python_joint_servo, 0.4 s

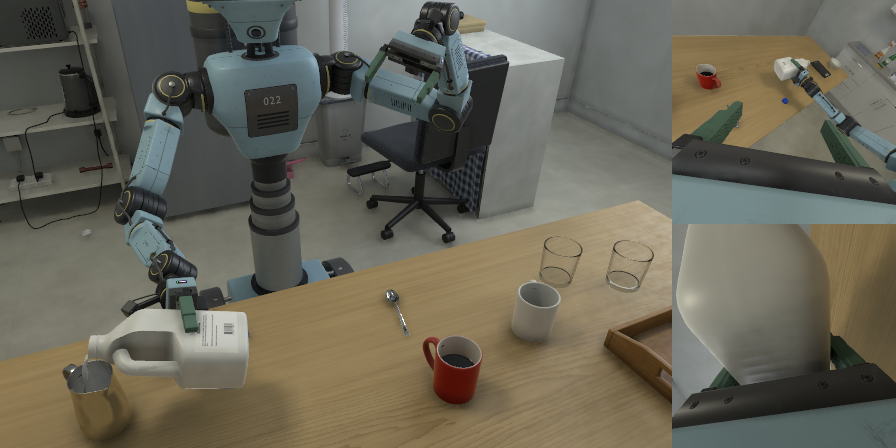R joints 46 27 -31 64 -12 -15 -49, 752 -330 139, 100 0 -4, -4 -20 -98, 92. L joints 70 41 -17 110 -89 89 17, 458 177 424, 48 -74 -48, -74 -63 22, 110. Torso joints 172. Camera 1426 -319 784, -79 29 -54, 36 93 -2
right.servo_j([0.795, 0.477, -0.541, 1.114, -0.215, -0.264, -0.864])
right.gripper.move(0.092)
left.servo_j([1.227, 0.721, -0.301, 1.925, -1.550, 1.554, 0.304])
left.gripper.move(0.110)
torso.move(0.172)

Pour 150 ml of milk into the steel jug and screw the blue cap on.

right.servo_j([0.787, 0.474, -0.530, 1.118, -0.243, -0.257, -0.871])
right.gripper.move(0.083)
left.servo_j([1.225, 0.724, -0.297, 1.930, -1.548, 1.554, 0.306])
